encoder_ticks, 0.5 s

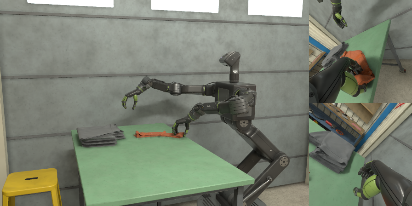R joints 89 25 -71 58 56 -64 31, 726 -186 979, 18 2 -98, 98 3 18, 40, tips 15 19 125, 21 74 126, 4 74 125, -13 75 122, -28 76 109. L joints 91 53 -105 126 47 -43 52, 439 95 839, 13 -10 -99, -75 64 -16, 36, tips 15 -22 124, 21 -72 126, 4 -74 125, -13 -72 122, -28 -74 109. Torso joints 318. Base. Camera 1027 1826 1329, -23 -96 -16, -97 23 0
3062,2334,1244,2703,2688,1323,2404,40,15,19,125,21,74,126,4,74,125,-13,75,122,-28,76,109,3089,2655,855,3485,2580,1556,2637,36,15,-22,124,21,-72,126,4,-74,125,-13,-72,122,-28,-74,109,318,0,0,2048

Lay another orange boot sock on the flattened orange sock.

3064,2334,1244,2703,2688,1321,2403,40,15,19,125,21,74,125,4,74,125,-13,75,122,-28,76,109,3142,2600,834,3440,2702,1517,2590,0,17,-47,118,20,-58,123,4,-64,123,-13,-64,122,-28,-66,109,317,0,0,2048
